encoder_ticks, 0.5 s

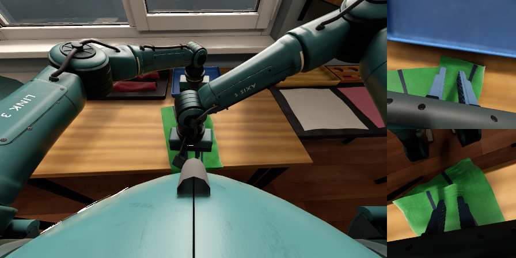R joints 107 8 -118 114 -84 61 -77, 322 7 14, 0 0 -100, 5 100 0, 22. L joints 91 -1 -107 50 98 -74 48, 582 -4 15, 8 0 -100, -4 -100 0, 22. Torso joints 312. Base. Head 0 52. Camera 104 0 433, 62 0 -78, 0 -100 0
3262,2140,710,3343,1097,2741,1169,22,3079,2041,828,2620,3164,1203,2593,22,312,0,0,2048,2049,2636

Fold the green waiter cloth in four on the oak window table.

3262,2137,709,3341,1097,2744,1170,9,3076,2038,827,2615,3162,1205,2592,9,311,0,0,2048,2049,2636
